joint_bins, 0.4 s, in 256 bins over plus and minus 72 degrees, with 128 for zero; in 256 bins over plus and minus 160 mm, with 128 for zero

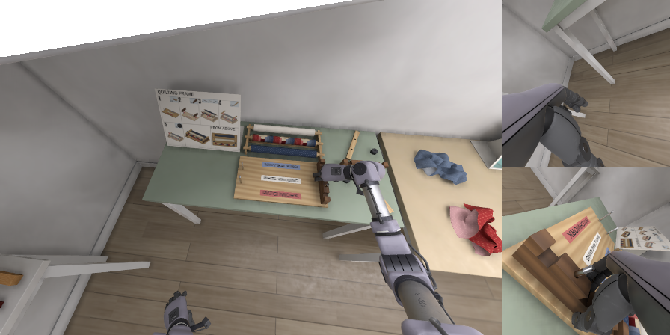R joints 11 35 87 68 -75 -85, 504 -407 849, 29 -8 -95, 25 97 0, 39, tips 15 19 124, 23 73 125, 5 73 125, -11 40 63, -27 39 55. L joints -57 17 129 163 58 -134, 84 265 753, -25 5 -97, -87 -45 20, 96, tips 15 12 123, 26 -105 124, 5 -106 125, -16 -106 122, -40 -102 103. Torso joints 503. Base. Camera 224 -10 1597, 47 -7 -88, -16 -99 0

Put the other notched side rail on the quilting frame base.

127 131 134 130 127 134 99 128 128 128 128 128 128 128 128 128 128 129 129 128 128 129 128 128 128 128 128 128 255 128 128 128 128 128 128 128 128 128 128 128 128 128 128 128 128 128 128 128
